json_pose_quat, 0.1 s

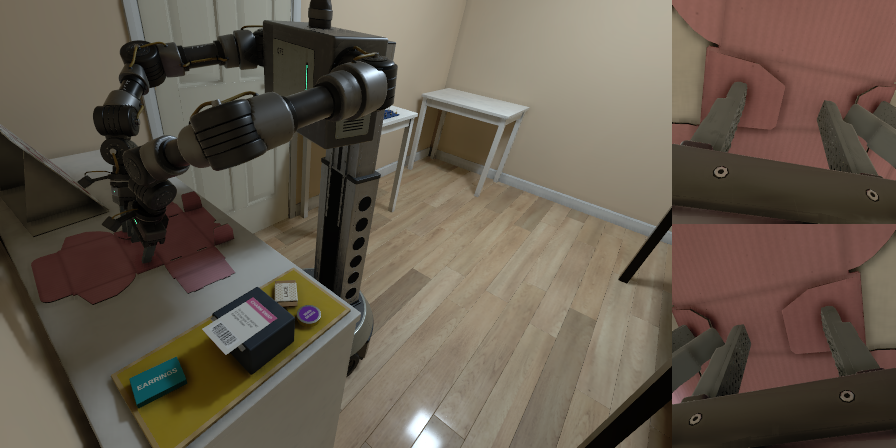R 606 -51 832, 17 36 -92, 10 -93 -35, 60. L 596 49 833, 24 -31 -92, 10 -94 34, 60. Base. Camera 639 868 1407, -53 -64 -55, -80 59 9
{"right": {"position": [0.606, -0.051, 0.832], "rotation": [0.180, -0.979, -0.032, -0.095], "gripper": 0.060}, "left": {"position": [0.596, 0.049, 0.833], "rotation": [0.165, 0.977, 0.068, 0.113], "gripper": 0.060}, "base": [0.000, 0.000, 0.000]}

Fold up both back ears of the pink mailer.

{"right": {"position": [0.607, -0.063, 0.851], "rotation": [0.153, -0.983, -0.035, -0.094]}, "left": {"position": [0.595, 0.060, 0.851], "rotation": [0.141, 0.981, 0.066, 0.111]}}
